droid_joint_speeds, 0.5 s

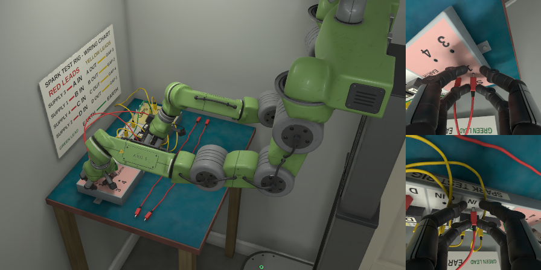R joints -20 -9 62 52 28 -91 -62, 603 -5 67, 44 18 -88, -34 94 2, 18, tips 18 -17 147, 18 17 147, -18 12 144, -18 -11 144. L joints 7 12 56 31 45 -95 -101, 678 201 67, 36 -24 -90, 53 85 -1, 19, tips 18 17 146, 18 -17 146, -18 -11 145, -18 11 145. Torso joints 746. Base. Camera 20 1010 1092, 26 -72 -64, -93 -36 2

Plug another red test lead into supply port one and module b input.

[0.00, 0.00, -0.01, 0.00, 0.00, 0.02, -0.01, 0.85, 0.000, 0.000, 0.000, 0.000, 0.000, 0.000, 0.000, 0.000, 0.000, 0.000, 0.000, 0.000, 0.00, 0.00, -0.02, 0.00, -0.01, 0.02, -0.01, 0.85, 0.000, 0.000, 0.000, 0.000, 0.000, 0.000, 0.000, 0.000, 0.000, 0.000, 0.000, 0.000, 0.000, 0.000, 0.000, 0.000]
